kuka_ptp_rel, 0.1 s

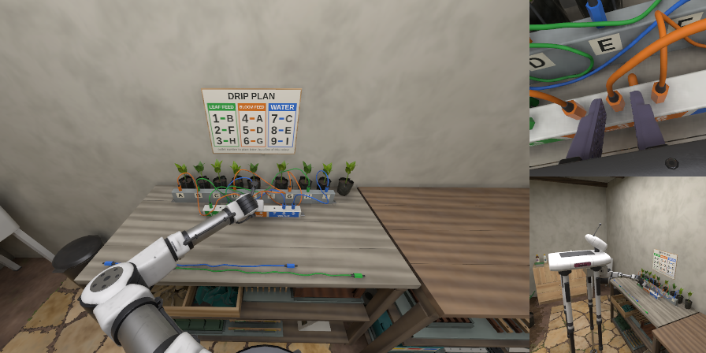R joints -65 79 95 111 -41 -60 -56, 852 60 863, 71 -1 -70, -2 -100 0, 27. Torso joints 625. Base. Head 0 34. Camera 259 0 1435, 82 0 -57, 0 -100 0

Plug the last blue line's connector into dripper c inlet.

PTP_REL {A1 -1.20, A2 1.32, A3 -0.84, A4 2.47, A5 -1.30, A6 -1.19, A7 -0.54}
